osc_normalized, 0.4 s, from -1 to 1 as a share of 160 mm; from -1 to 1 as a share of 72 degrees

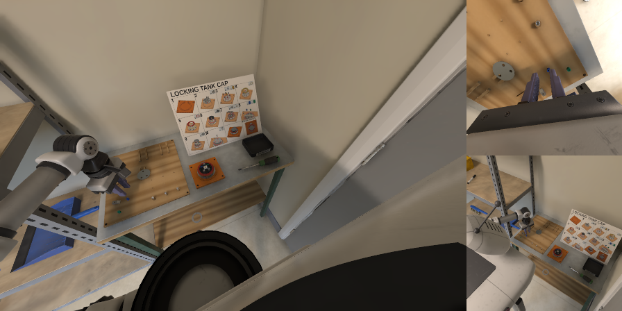R 654 221 875, 0 0 -100, -92 40 0, 22. Base. Camera 240 -32 1389, 59 -27 -76, -41 -91 0

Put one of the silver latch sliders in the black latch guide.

[-0.001, 0.276, -0.159, -0.004, 0.000, 0.129, 0.60, 0.000, 0.000, 0.000]
